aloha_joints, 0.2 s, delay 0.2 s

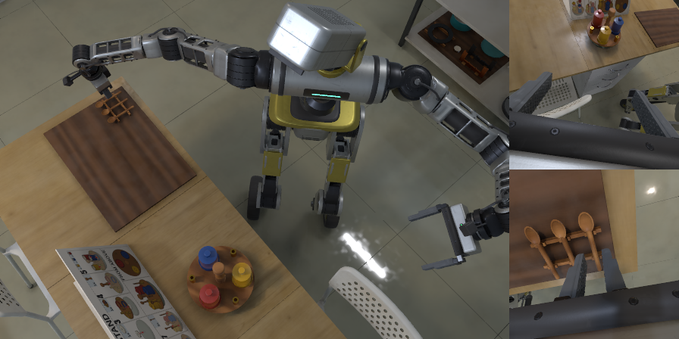R joints -54 47 72 51 -118 88 -32, -69 -719 67, -7 7 -99, -71 -71 0, 22. L joints 59 60 -31 93 -66 89 -43, 467 249 380, 16 -75 -65, -97 -24 4, 110. Torso joints 432. Base. Camera 864 -127 1511, -43 -3 -90, -10 99 2
[1.030, 1.047, -0.536, 1.630, -1.150, 1.549, -0.745, 1.00, -0.944, 0.819, 1.264, 0.883, -2.053, 1.528, -0.557, 0.20, 0.432, 0.000, 0.000, 0.000]

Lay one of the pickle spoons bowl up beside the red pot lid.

[1.030, 1.047, -0.536, 1.630, -1.150, 1.549, -0.745, 1.00, -0.859, 0.831, 1.171, 0.773, -2.060, 1.436, -0.601, 0.20, 0.432, 0.000, 0.000, 0.000]
